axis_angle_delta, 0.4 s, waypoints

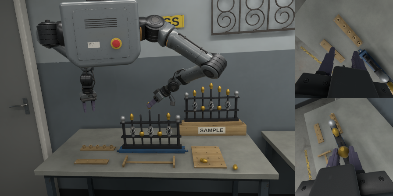R 275 -231 1086, 37 67 -65, 87 -49 0, 26. L 344 162 1074, 19 7 -98, 37 -93 0, 44. Base. Camera -1088 -66 1468, 97 -11 -24, -12 -99 -6

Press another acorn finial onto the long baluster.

right position: 0.0 0.0 -1.6; rotation: 0.61 -0.78 -0.11 0.4; gripper: 0.0
left position: 0.0 0.0 0.0
base: 0.0 0.0 0.0
